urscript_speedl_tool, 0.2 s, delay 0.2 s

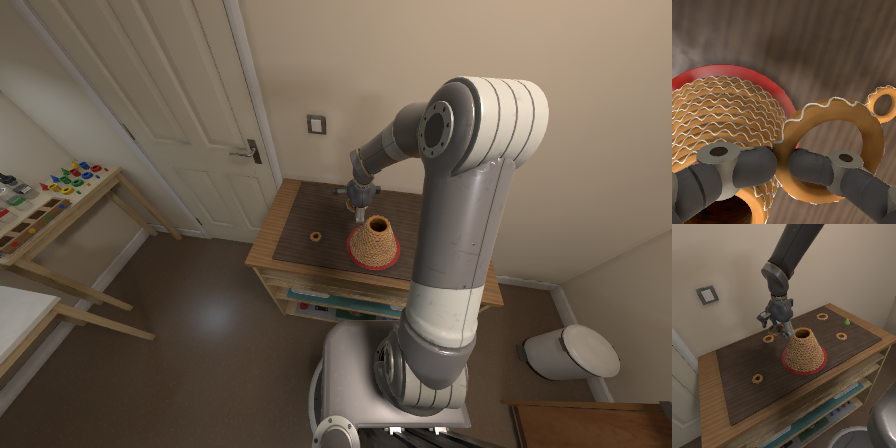R 86 673 584, 0 98 18, -1 -18 98, 7, tips 0 -17 158, 30 95 176, 0 13 161, -30 102 173. Base. Camera 872, 0 79 61, 100 0 0

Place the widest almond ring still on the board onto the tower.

speedl(in_tool([-0.131, -0.139, -0.066, 0.00, 0.00, 0.00]), a=5)
rq_move(255)
set_thumb([0.000, 0.000, 0.000])
set_index([0.000, 0.000, 0.000])
set_middle([0.000, 0.000, 0.000])
set_ring([0.000, -0.021, 0.007])
set_base([0.000, 0.000, 0.00])
